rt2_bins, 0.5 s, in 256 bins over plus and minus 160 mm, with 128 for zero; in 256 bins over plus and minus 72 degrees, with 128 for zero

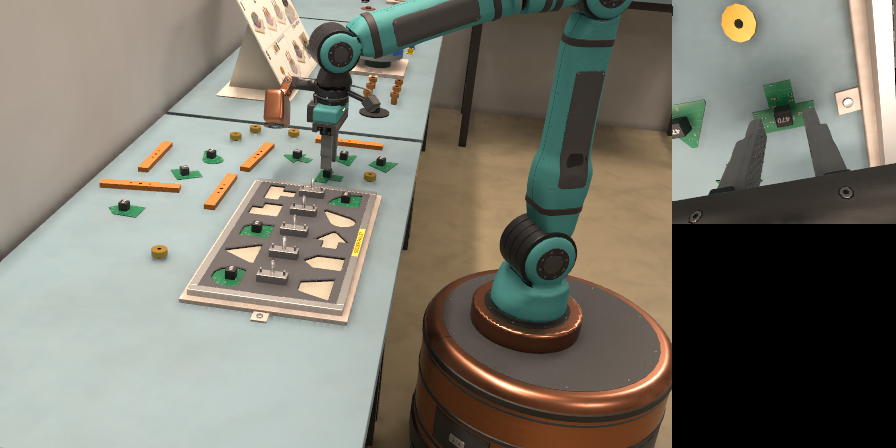R 544 172 40, -1 0 -100, 16 99 0, 34. Camera 462 1683 647, 4 -90 -44, -100 -7 6

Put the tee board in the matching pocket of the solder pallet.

0 128 128 116 128 128 128 176
